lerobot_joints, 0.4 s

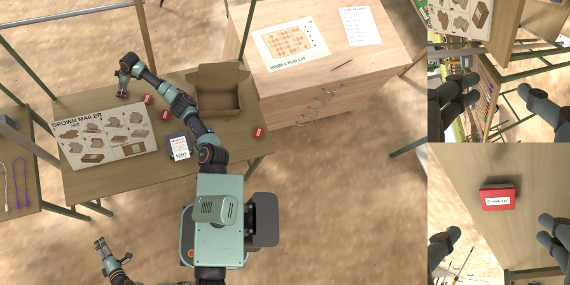R joints 39 57 50 55 -85 -128, 545 -686 92, 37 4 -93, -10 99 0, 91, tips 0 -54 146, 12 54 147, -12 54 147. L joints 10 8 131 49 -89 -30, 502 95 184, 54 -69 -49, -25 43 -87, 44, tips 0 31 145, 12 -30 147, -12 -30 146. Torso joints 694. Base. Camera 132 114 1601, -5 -32 -95, -100 -3 6
{"right_j1.pos": 39.1, "right_j2.pos": 56.6, "right_j3.pos": 50.3, "right_j4.pos": 55.1, "right_j5.pos": -84.8, "right_j6.pos": -128.0, "right_grip.pos": 72, "right_thumb_x.pos": 0.0, "right_thumb_y.pos": -54.4, "right_thumb_z.pos": 145.8, "right_index_x.pos": 11.5, "right_index_y.pos": 54.4, "right_index_z.pos": 147.1, "right_middle_x.pos": -11.5, "right_middle_y.pos": 53.7, "right_middle_z.pos": 146.7, "left_j1.pos": 9.6, "left_j2.pos": 8.0, "left_j3.pos": 131.4, "left_j4.pos": 49.4, "left_j5.pos": -88.8, "left_j6.pos": -29.7, "left_grip.pos": 35, "left_thumb_x.pos": 0.0, "left_thumb_y.pos": 30.7, "left_thumb_z.pos": 145.0, "left_index_x.pos": 11.5, "left_index_y.pos": -30.2, "left_index_z.pos": 146.6, "left_middle_x.pos": -11.5, "left_middle_y.pos": -29.8, "left_middle_z.pos": 146.3, "t1.pos": 694.3, "forward.pos": 0.0, "left.pos": 0.0, "turn_left.pos": 0.0}

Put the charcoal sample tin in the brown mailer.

{"right_j1.pos": 37.3, "right_j2.pos": 54.4, "right_j3.pos": 46.4, "right_j4.pos": 54.8, "right_j5.pos": -79.7, "right_j6.pos": -130.5, "right_grip.pos": 49, "right_thumb_x.pos": 0.0, "right_thumb_y.pos": -42.7, "right_thumb_z.pos": 145.9, "right_index_x.pos": 11.5, "right_index_y.pos": 36.2, "right_index_z.pos": 147.1, "right_middle_x.pos": -11.5, "right_middle_y.pos": 33.6, "right_middle_z.pos": 146.7, "left_j1.pos": 9.6, "left_j2.pos": 8.0, "left_j3.pos": 131.4, "left_j4.pos": 49.4, "left_j5.pos": -88.7, "left_j6.pos": -29.8, "left_grip.pos": 35, "left_thumb_x.pos": 0.0, "left_thumb_y.pos": 30.8, "left_thumb_z.pos": 145.0, "left_index_x.pos": 11.5, "left_index_y.pos": -30.2, "left_index_z.pos": 146.5, "left_middle_x.pos": -11.5, "left_middle_y.pos": -29.9, "left_middle_z.pos": 146.3, "t1.pos": 694.3, "forward.pos": 0.1, "left.pos": 0.1, "turn_left.pos": 0.0}
